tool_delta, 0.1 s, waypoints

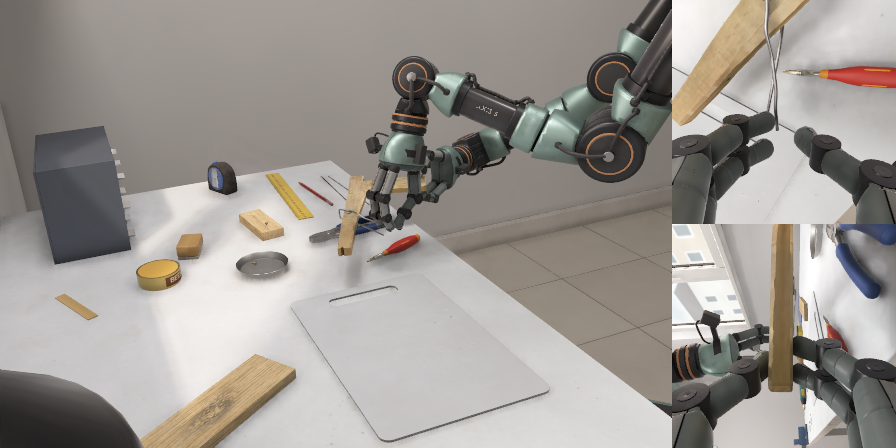R 133 459 1271, -59 -1 -81, 0 100 -2, 9, tips 0 -14 145, 12 12 146, -12 12 146. L 69 453 1079, -21 95 -22, 73 30 62, 14, tips 0 16 145, 12 -15 147, -12 -15 147. Camera 1302, -2 39 92, 100 6 0

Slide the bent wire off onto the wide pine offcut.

R500499500500500500491t500525486i500481491m500482492 L510507497500497493501t500500500i500500500m500500499
